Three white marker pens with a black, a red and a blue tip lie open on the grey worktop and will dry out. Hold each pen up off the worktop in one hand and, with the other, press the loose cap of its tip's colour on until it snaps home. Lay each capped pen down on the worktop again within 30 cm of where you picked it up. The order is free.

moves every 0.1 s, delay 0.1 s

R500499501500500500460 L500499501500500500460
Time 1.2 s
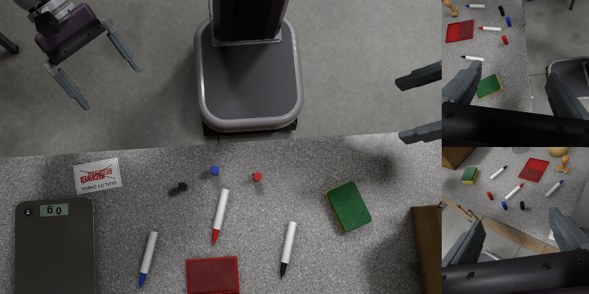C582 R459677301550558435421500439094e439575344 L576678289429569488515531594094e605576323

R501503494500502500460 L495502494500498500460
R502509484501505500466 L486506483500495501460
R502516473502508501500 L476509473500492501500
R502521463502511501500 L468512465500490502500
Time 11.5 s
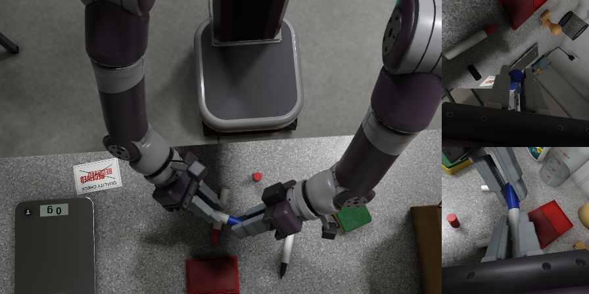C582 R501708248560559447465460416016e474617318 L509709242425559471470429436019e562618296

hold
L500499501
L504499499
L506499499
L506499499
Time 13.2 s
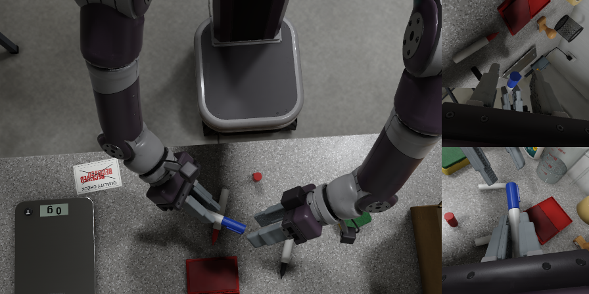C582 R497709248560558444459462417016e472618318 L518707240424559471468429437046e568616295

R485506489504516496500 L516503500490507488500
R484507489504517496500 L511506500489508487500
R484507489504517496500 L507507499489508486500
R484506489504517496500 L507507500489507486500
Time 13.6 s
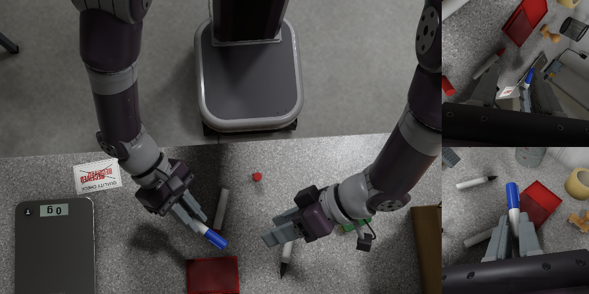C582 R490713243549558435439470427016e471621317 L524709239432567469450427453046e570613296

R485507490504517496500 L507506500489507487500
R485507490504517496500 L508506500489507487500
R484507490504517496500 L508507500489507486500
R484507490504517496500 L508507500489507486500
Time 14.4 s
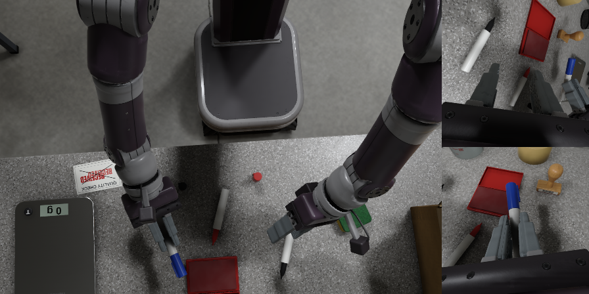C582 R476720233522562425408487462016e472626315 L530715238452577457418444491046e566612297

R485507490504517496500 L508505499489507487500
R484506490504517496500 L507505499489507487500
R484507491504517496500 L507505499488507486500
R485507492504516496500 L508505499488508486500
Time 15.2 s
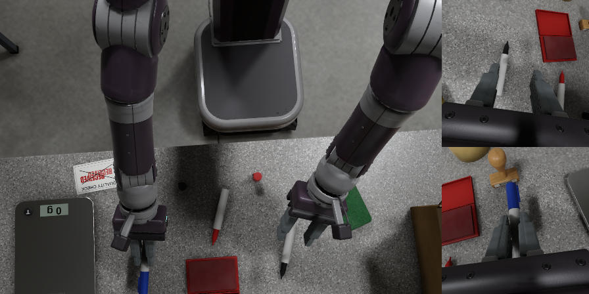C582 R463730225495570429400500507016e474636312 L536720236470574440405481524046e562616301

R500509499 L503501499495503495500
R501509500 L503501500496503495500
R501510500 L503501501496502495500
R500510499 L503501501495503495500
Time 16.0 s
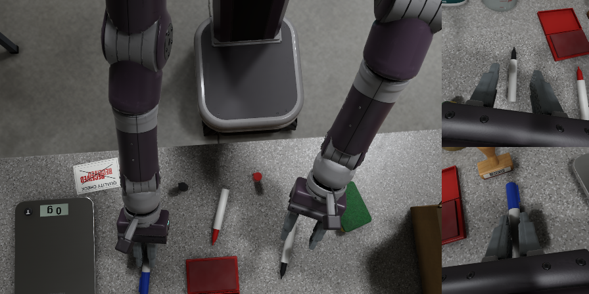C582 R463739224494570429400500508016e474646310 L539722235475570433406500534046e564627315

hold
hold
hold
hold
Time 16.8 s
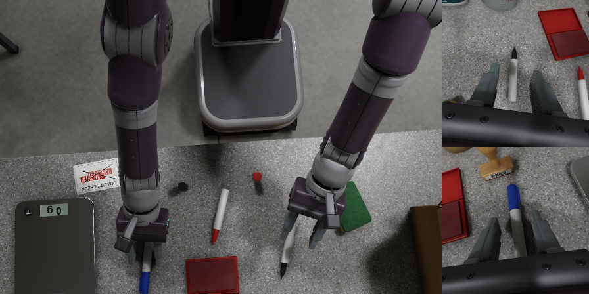C582 R463735225494570429400500508046e474644312 L539722235476570432406500534046e565629318

R506464525500497500500
R512474535500494500500
R517486546500490500500
R520494551499488500500
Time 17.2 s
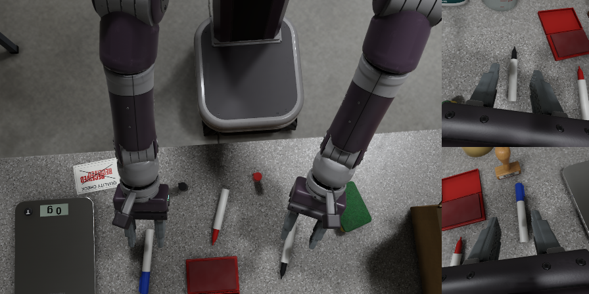C582 R466723238499570428400500502046e475629320 L539722235476570432406500534046e565630318

R521497552499488499500
R521498552500488499500
R520498551500488500500
R518498544499489500500
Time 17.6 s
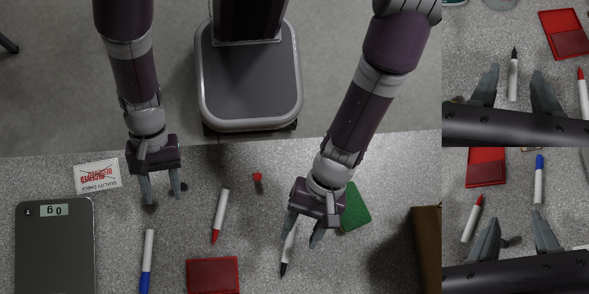C582 R475721260511569429401500484046e474617325 L539722235476570432406500534046e565630318

R514499533499491499500
R508499518500495499500
R503499507
hold
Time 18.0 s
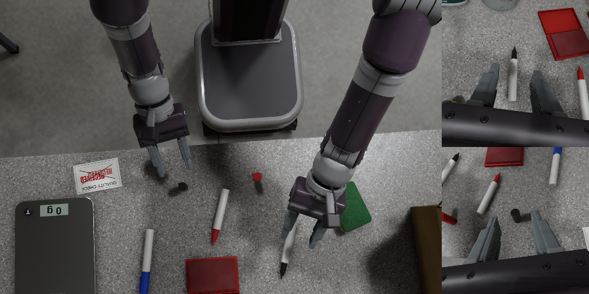C582 R480720271519569430403500475046e473614327 L539722235476570432406500534046e565630318

hold
R503510496500500500494 L499508497500500500494
R505520490 L497517493
R505525486 L496523490
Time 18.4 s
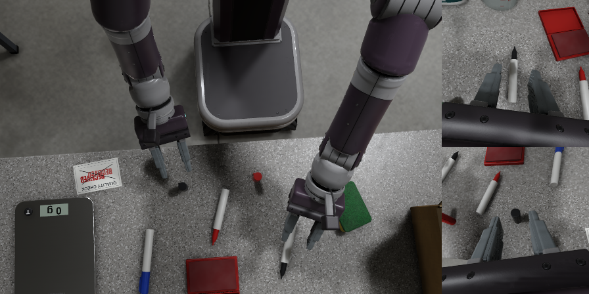C582 R481724270519569430403501474040e473615326 L538725234476570433406500534040e565631317

R504524486e500522471 L496524489
R504520489 L497521492
R504515492 L498516496
R504510493 L499512499
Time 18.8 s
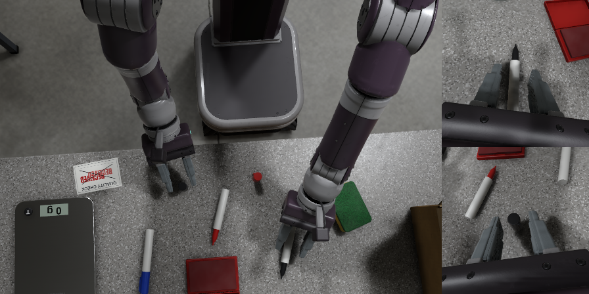C582 R482734263519569430403501474040e473625317 L536735229476570433406500534040e563642314

R503508495 L500510500
R502505497 L500505500
hold
hold
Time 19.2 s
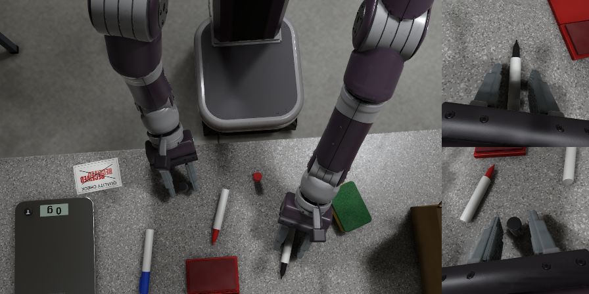C582 R483737261519569430403501474040e474629315 L536738229476570433406500534040e563647313

R500499501500500500460 L501499501499500500460
hold
L501499501500500500500
hold
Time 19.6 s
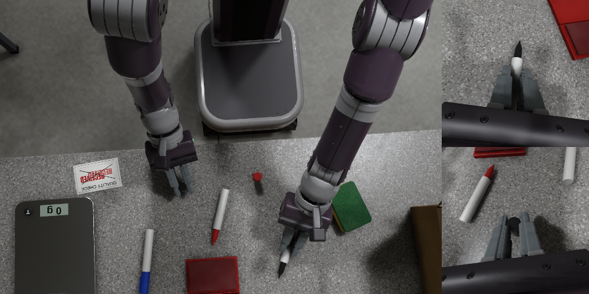C582 R483737261519569430403501474017e474629315 L536739229476569432406500534016e563647313

L500499501
hold
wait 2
R500484502 L501490502
R500470503 L501481502
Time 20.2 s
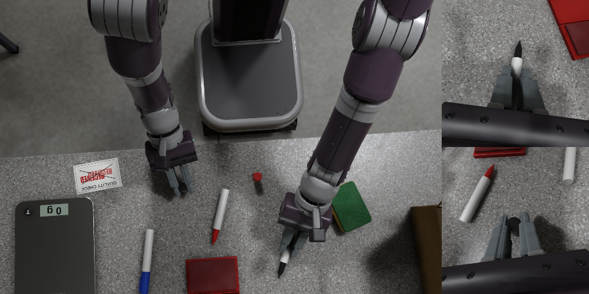C582 R483737261519569430403501474017e474629315 L536739229476569432406500534015e563647313

R500465502503503496500 L500473504500501500500
R501467498507505492500 L499470506499503500500e502476506
R502477492509507490500 L496472506497506499500
R502489489510508488500e500489495 L494478505495509499500e503486506
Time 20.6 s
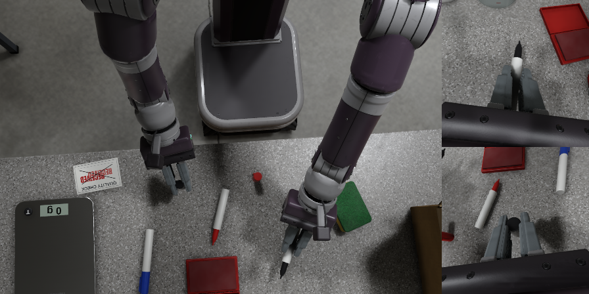C582 R483724261520571432403507479017e474616317 L536728230475569432407501536015e564638315

R502496489511508487500e499498501 L492487506495511498500e503492504
R502493489511509488500 L491490506494512498500
R502493490511509488500 L491492508494512499500
R503494490511508487500 L491493507494512499500
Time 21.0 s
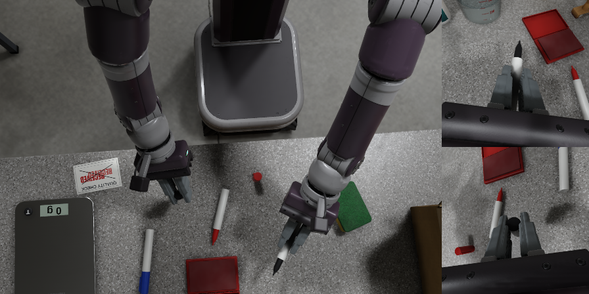C582 R483721256525577441404527494017e473612315 L533722232466564431413506549015e565634317

R503494489511508487500 L491493507494512499500
R503494490511509488500 L492493506494512499500
R503494490510509488500 L492493507494512499500
R503494490510509487500 L491492507494512499500
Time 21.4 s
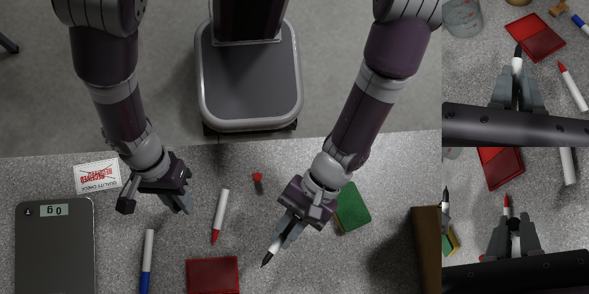C582 R484719251533580450411544512017e471609307 L529719235455559433423513562015e566632318

R503493490511509487500 L491492507494512498500
R503493490511509488500 L492492507494512498500
R503494489510509488500 L492493507495512499500
R503493489510509487500 L492493507495512499500
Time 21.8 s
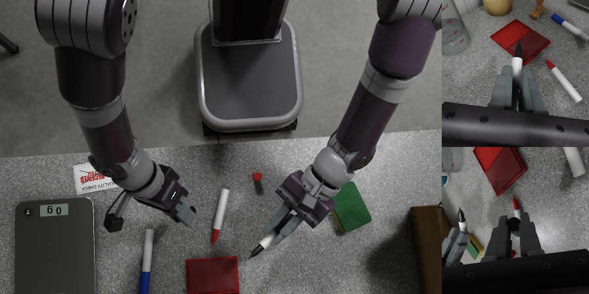C582 R485716246542580458423556531017e468608301 L525716237445554437436521574015e567631318

R503493490511509487500 L492493508494512499500
R503493490511509487500 L492492508494512499500
R503493489510509487500 L492493508494512499500
R504492489510509488500 L492493508494511499500
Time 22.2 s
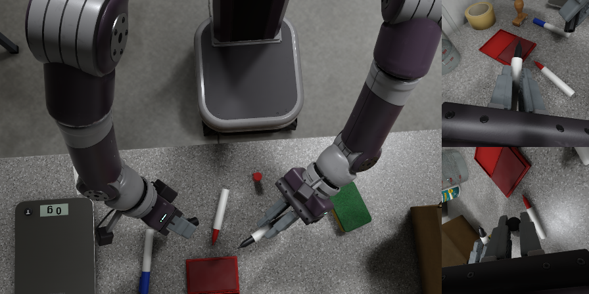C582 R486714241552578464440563550017e465610297 L521713240435550443450528582015e568631317

R506493490510508488500 L493493507494511499500
R509493491510508488500 L493493507495511498500
R516496496508507490500 L495494506496508499500
R522498500506505493500 L496495504497506500500
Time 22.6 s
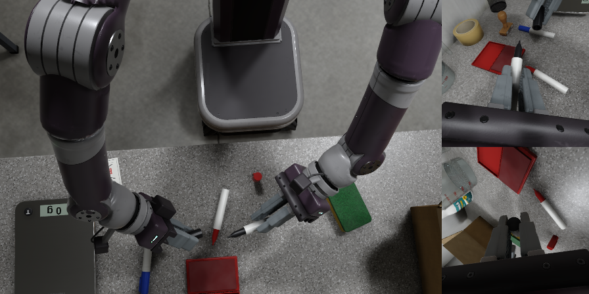C582 R488711236561572468460563566017e464614295 L518711243428548450465537586015e569631316

R517499502503503496500 L499497503
hold
hold
R500498501
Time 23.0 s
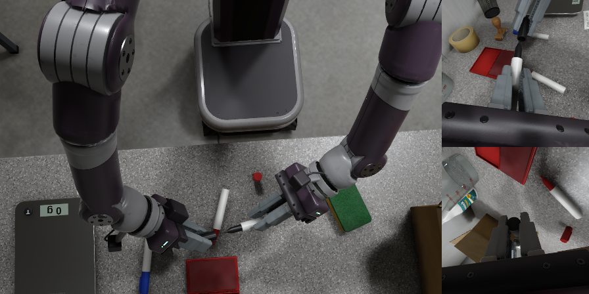C582 R494711236564570469467562571017e466615294 L517710244425546453469539587015e569631316

hold
R501499501500500500500
R502497501
R503494502
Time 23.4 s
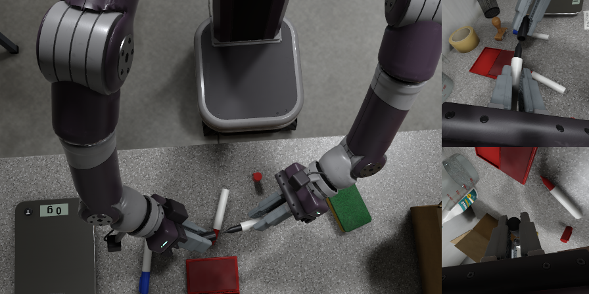C582 R494711236565570469467562571017e466615294 L517710244425546453469539587015e569631316

R505492503
R506492504
R507494504
R510497504
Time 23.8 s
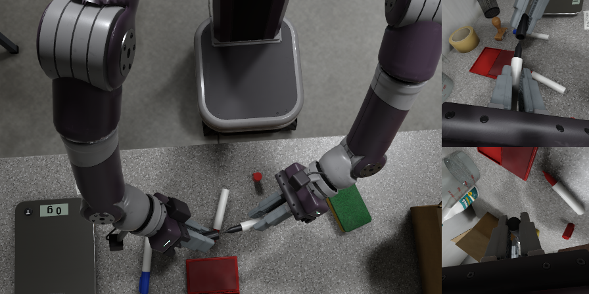C582 R496709236564570469467562571017e467612294 L517710244425546453469539587015e569631316

R513501504
R515502505
R516502506
R516502506
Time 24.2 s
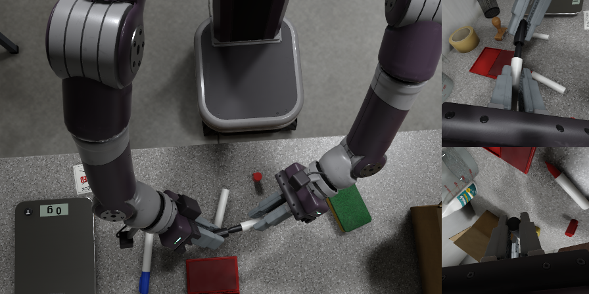C582 R501709238565570469467562571017e470611294 L517710244425546453469539587015e569631316

R515502505
R513502505
R511501504
R511501504500500499500
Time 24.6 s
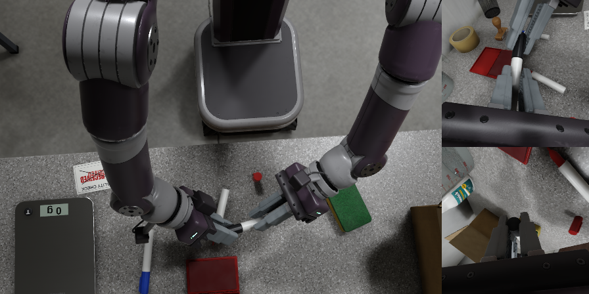C582 R507710239564570469467562572017e474611294 L517710244425546453469539587015e569631316

R510501504 L497498501499501500500
hold
R507500503
hold
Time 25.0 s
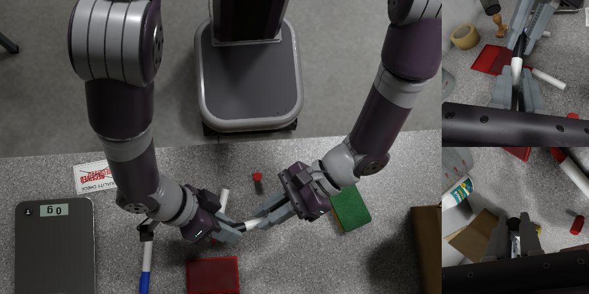C582 R508711240564570468467562571017e475611294 L519710244426548452469539587015e570630316

hold
R502499501
R497498500
R495498499
R495498499
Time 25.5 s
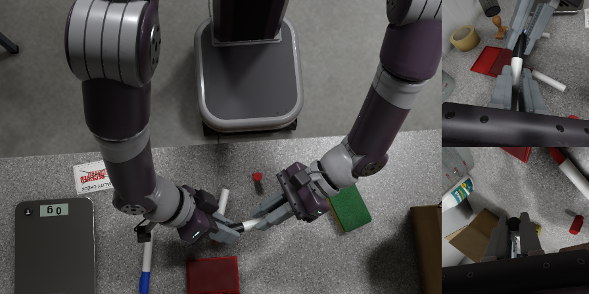C582 R507710239564570469468562572017e474611294 L517710244426547452469539587016e569630316

hold
hold
hold
R499498501500500500529
hold
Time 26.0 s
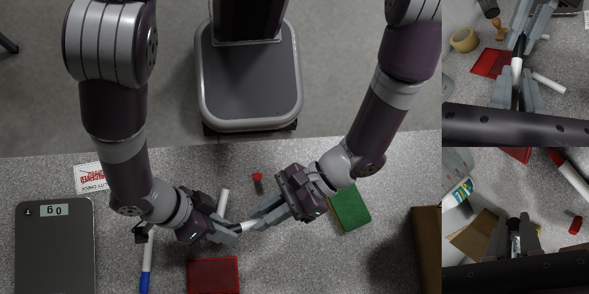C582 R506710239565570469468562572017e473611294 L517710244425546453469539587016e569631316

hold
hold
R494496501 L504500501
R482490500 L510502503501499500500
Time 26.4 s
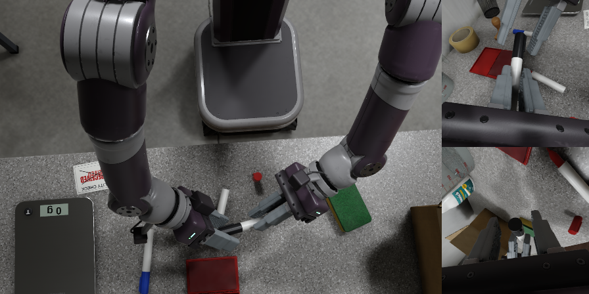C582 R506710239565570469468562572046e473611294 L517710244425546453470539587016e569631316

R477488503497498502500 L514504502503497500500
R484492509493493506500 L514506498505495501500
R494497513490490508500 L512507495506493501500
R503502513489489509500 L511508493507492500500
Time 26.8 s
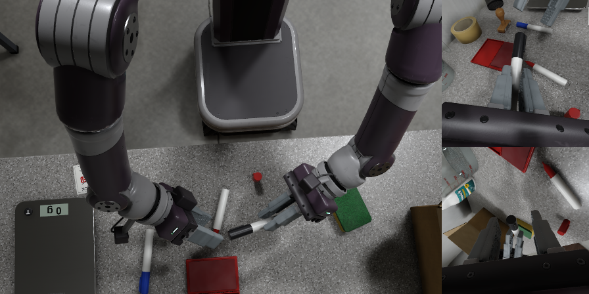C582 R498707241563571468460565565046e469608296 L522712243427549452465534587016e571631315

R507505514488489510500 L511508492508491500500
R509505515488489510500 L511508493508491500500
R509504515488489509500 L511508494508491500500
R508505515488489509500 L511508493507491500500
